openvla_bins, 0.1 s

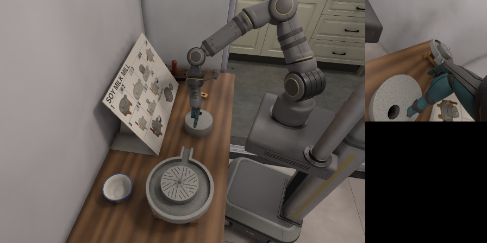R 51 -21 903, 0 68 74, -11 73 -67, 61, tips 13 -11 103, 13 89 104, 5 36 62. Base. Camera 761, -1 -66 -75

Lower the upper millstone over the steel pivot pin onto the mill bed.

128 128 128 128 128 128 193 128 128 128 128 128 128 128 128 128 128 128 128
